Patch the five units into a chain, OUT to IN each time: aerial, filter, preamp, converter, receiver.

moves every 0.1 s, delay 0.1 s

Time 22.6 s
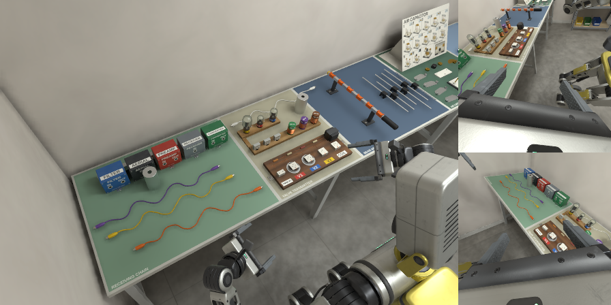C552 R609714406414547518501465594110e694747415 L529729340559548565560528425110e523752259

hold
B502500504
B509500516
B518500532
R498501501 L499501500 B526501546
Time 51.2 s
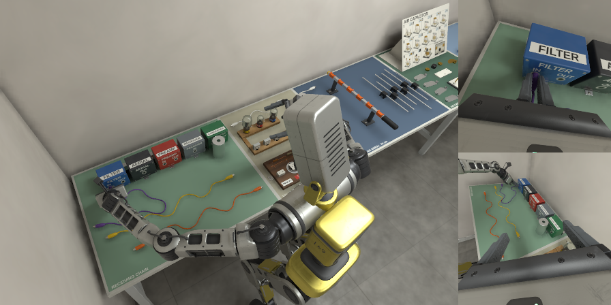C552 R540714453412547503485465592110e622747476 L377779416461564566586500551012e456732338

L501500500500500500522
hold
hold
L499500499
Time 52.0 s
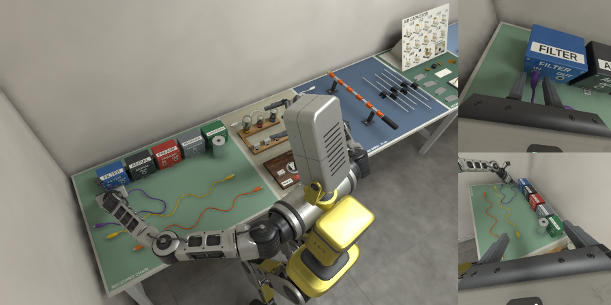C552 R540714453412547503485465592110e622747476 L378777413459564565584500554034e456731335

L506482475502485501500
L505487475502484500500
L503492476502483500500
L501496478502483501500
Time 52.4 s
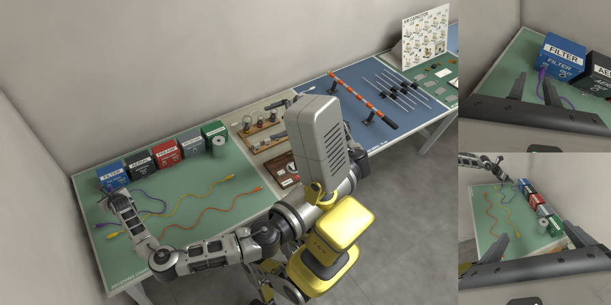C552 R540714452412547503485465592110e622747476 L381770403445562555571500570034e457723320

L500498479502483502500
L499500480502482502500
L499501480501482502500
L499502480501483502500
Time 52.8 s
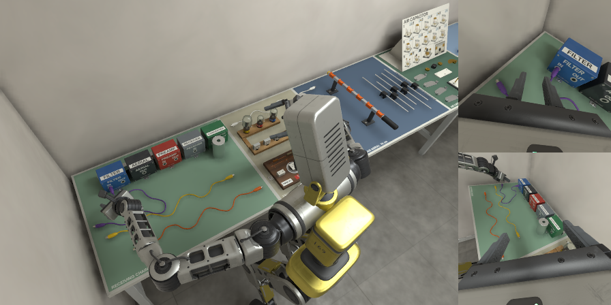C552 R540714453412547503485465592110e622747476 L381769394430559541550500586034e459722313

L498502480501483502500
L498504481501483502500
L498505482501483502500
L498506483501482502500
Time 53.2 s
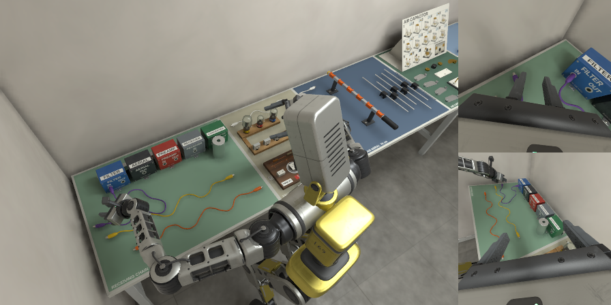C552 R540714453412547503485465592110e622747476 L380770385420556522527500596034e460723312

L497506484501483502500
L496508486500485502500
L495509489500487501500e497503512
L496509493500490501500e497502512
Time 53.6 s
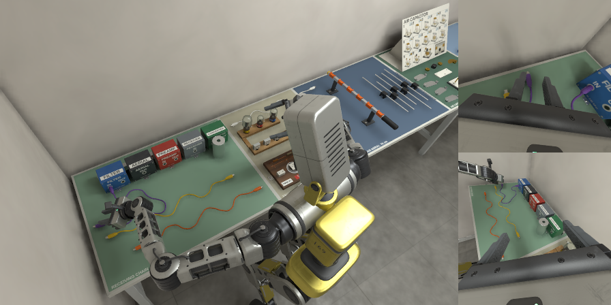C552 R540714452412547503485465592110e622747476 L379773378416554503503500600034e459725315

L497508496500494501500e498501508
L498505498500497501500
hold
hold
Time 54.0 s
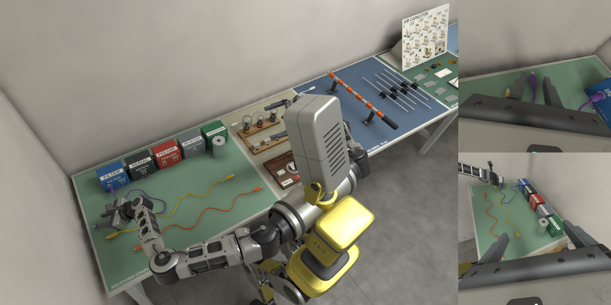C552 R540714453412547503485465592110e622747476 L378776377415552496495499600034e458726319

hold
L494505500500500499500
L489510500
L488515501
L489517501
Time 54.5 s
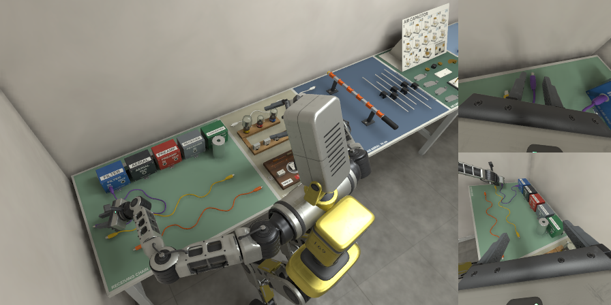C552 R540714453412547503485465592110e622747476 L375778377415553496495500600034e458727320

L493516500
L496514500499501500500
L498510500
L500507500500500500500
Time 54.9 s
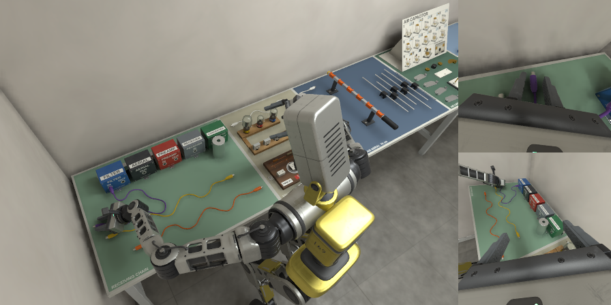C552 R540714453412547503485465592110e622747476 L372785377415553496495500600034e457730324

hold
hold
L500501500500500499466
hold
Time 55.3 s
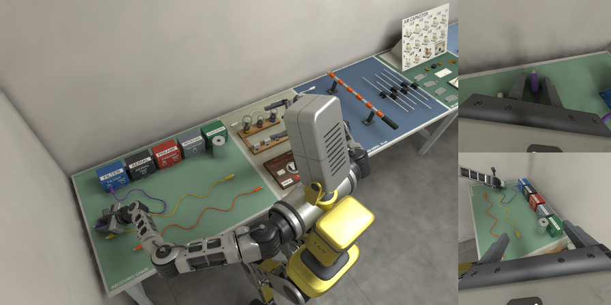C552 R540714453412547503485465592110e622747476 L372786377415553496495500600034e457730325

hold
hold
L500501500500500500500
hold
